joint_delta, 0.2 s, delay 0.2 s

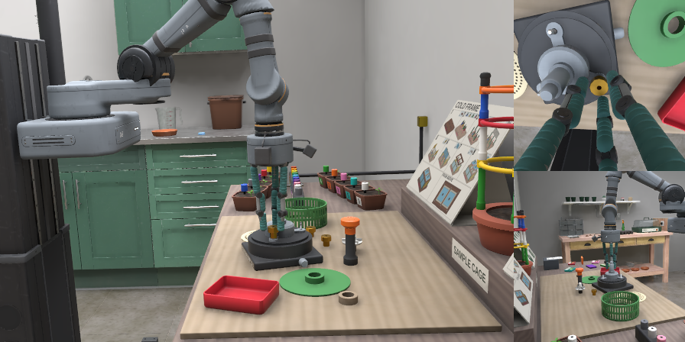R joints -16 37 47 125 0 9 109, 495 -61 109, 1 0 -100, 73 -69 0, 30. Torso joints 883. Base. Camera 514 -1223 439, -4 98 -18, 100 4 -4

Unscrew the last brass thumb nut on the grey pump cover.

R461550508475468523788490 B500500500
